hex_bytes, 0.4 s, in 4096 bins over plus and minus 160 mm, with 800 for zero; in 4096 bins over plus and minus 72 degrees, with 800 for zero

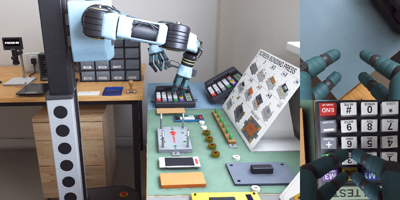R 121 441 1383, -30 95 0, 0 0 100, 3, tips 19 -9 131, 19 9 131, -19 9 131, -19 -10 131. L 51 390 1651, 24 95 -20, -64 0 -77, 25, tips 19 20 131, 19 -21 131, -19 -21 131, -19 20 131. Base. Camera 501, -1 33 95, 100 2 0

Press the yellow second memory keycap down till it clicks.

7EF804860800800800F9780080080080080080080080080080080C8037FF8057FD800800800C74800800800800800800800800800800800800800800800
